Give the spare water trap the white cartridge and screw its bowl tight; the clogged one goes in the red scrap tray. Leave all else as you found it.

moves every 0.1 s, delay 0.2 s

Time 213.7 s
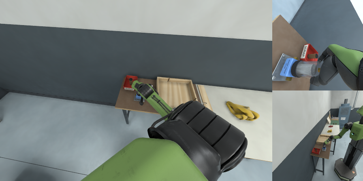C555 R509644359535578552417500555032t515514625i515577625m506545563r490543556e565628277 E466554

R501503500t500501500i500501500
R508502497500500499500t500499500i500502500
R514500495501500498500t500497500i500502500
R516500499501501498500t500495500i500501500
R516500505501502498500t500495500i500499500m500499503r500499503
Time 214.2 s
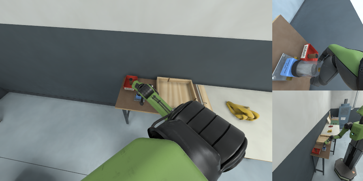C555 R510644358535578553417500555035t515513625i514581625m506545563r490543556e567628276 E466554

R517501509501502497500m500499506r500499505
R514501512502502498500t500499500i501493501m500500506r500499505
R493501519501501500500i501491501m500500506r500499506
R470500522500499502500m500500505r500499505
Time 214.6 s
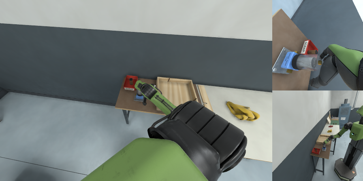C555 R516644360538576553417502556045t515508625i514591625m506544566r490542558e574624278 E466554

R466499504499497503500i500499500r500499504
R475499481498496503500i500502500m500500502
R480498468497496504500t504505501
R480495467497496505500t508513501
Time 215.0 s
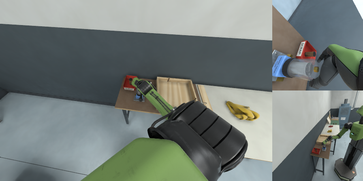C555 R508645366536576554417500555045t511503624i515583626m506544573r490540565e562628280 E466554

R500498470498498501500t507514501
R526501475499501497500t504511500
R535501496501503496500t500501500
R527501519503503497500t498497500
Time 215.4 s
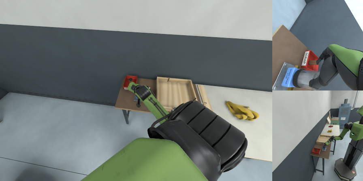C555 R503644353530580553414499551040t516509624i515585626m506544574r490540566e561631272 E466554

R521501531504504496500
R519502533503505496500i498489501
R500501532502503499500i498486501
R476499527501500502500i499488500
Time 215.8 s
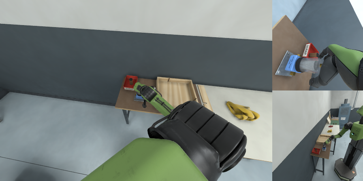C555 R514644357536576554416501554046t515509624i516596625m506544574r490540566e573625276 E466554

R468498504499497503500i500497500
R474499480498496503500i500502500
R478499468497496504500
R481496468497496504500t507512501i500503500
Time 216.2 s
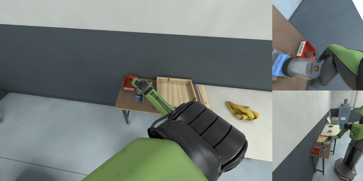C555 R508645366536576554416500555042t512505624i514581625m506544574r490540566e562628280 E466554

R501497470498498501500t507514501
R526501475499501497500t504511500
R533502497501503496500t500501500
R526501520503503497500t498497500
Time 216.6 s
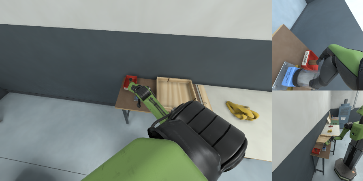C555 R504644353530579553413499550041t516508624i515585625m506544574r490540566e561631271 E466554

R521501531504504496500
R519502533503504496500i498489501
R500501532502503499500i499485501
R476499526501500503500i500488500
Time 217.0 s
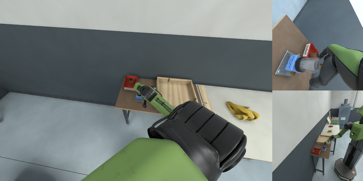C555 R514644357536575555415501553046t515509624i516597624m506544574r490540566e574625276 E466554

R468498504499497504500i500497500
R474499480498496503500i500503500
R478499468497495504500
R481496467497496504500t507511501
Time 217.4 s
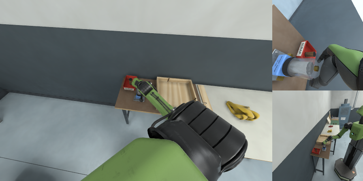C555 R508645366535575555416500554042t512505624i515581625m506544574r490540566e563628280 E466554

R501497470498498501500t507514501
R525501475499501497500t504511500
R533502497501502496500t500501500
R527501520503503497500t499498500
